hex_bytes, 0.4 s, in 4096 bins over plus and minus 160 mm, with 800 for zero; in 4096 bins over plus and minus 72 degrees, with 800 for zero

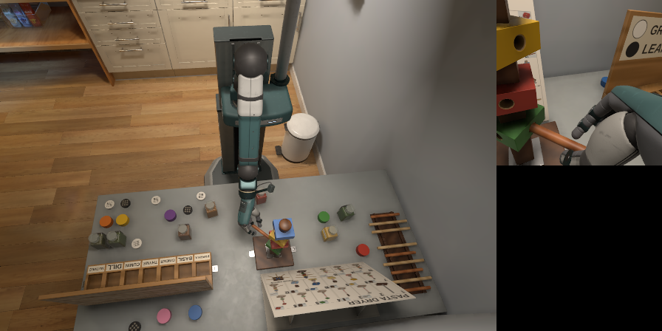R 63 982 309, 46 84 -27, -59 6 -80, 9, tips 15 30 124, 16 64 125, 7 43 69. Base. Camera 1115, 3 86 51, 100 -3 0

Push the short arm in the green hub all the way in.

7037F268F7D880D845E6C800800800800800800800806810800800800
